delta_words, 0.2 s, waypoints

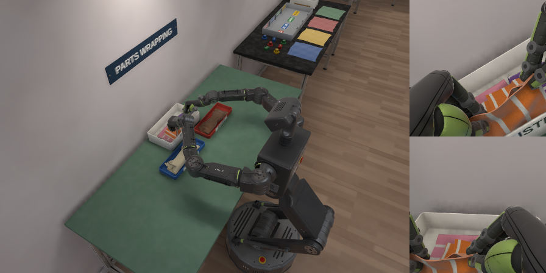R -143 1262 1370, -48 76 -44, -75 -9 66, 0, tips 13 40 125, 22 50 126, 3 52 126, -13 46 122, -28 49 109. L -189 1282 1288, 0 97 26, 82 15 -56, 0, tips 14 -37 125, 21 -50 125, 4 -48 126, -12 -47 121, -27 -49 109. Base. Camera 1407, -1 73 69, 100 1 0

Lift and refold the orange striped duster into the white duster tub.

R left 10 down 5 away 8 tipaway 1 tipleft 1t504521492i498489496m501493496l500501500 L left 8 down 4 away 7 tipleft 1t502478492i499511496m501506497r500500500l500500500 B500500500
